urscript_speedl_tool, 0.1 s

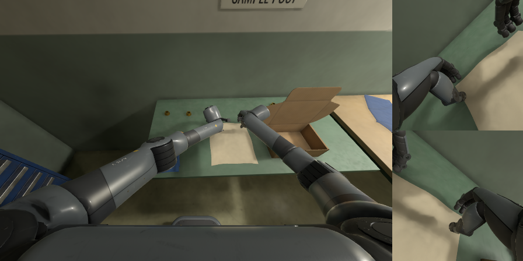R 296 650 568, -1 100 1, 1 -1 100, 36, tips 17 21 123, 26 73 124, 6 73 125, -15 74 120. L 103 650 562, 0 100 0, -9 0 -100, 36, tips 17 -21 123, 26 -73 124, 6 -73 124, -15 -73 121. Base. Head 0 52. Camera 691, 0 79 61, 100 0 0

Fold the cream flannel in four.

speedl(in_tool([0.002, -0.001, 0.046, 0.00, 0.00, 0.00]), a=5) # right
rq_move(158) # right
set_thumb([0.000, 0.000, 0.000]) # right
set_index([0.000, 0.000, 0.000]) # right
set_middle([0.000, 0.000, 0.000]) # right
set_ring([0.000, 0.000, 0.000]) # right
speedl(in_tool([0.010, 0.019, 0.056, 0.00, 0.00, 0.00]), a=5) # left
rq_move(160) # left
set_thumb([0.000, 0.000, 0.000]) # left
set_index([0.000, 0.000, 0.000]) # left
set_middle([0.000, 0.000, 0.000]) # left
set_ring([0.000, 0.000, 0.000]) # left
set_base([0.000, 0.000, 0.00])
set_head([0.00, 0.00])
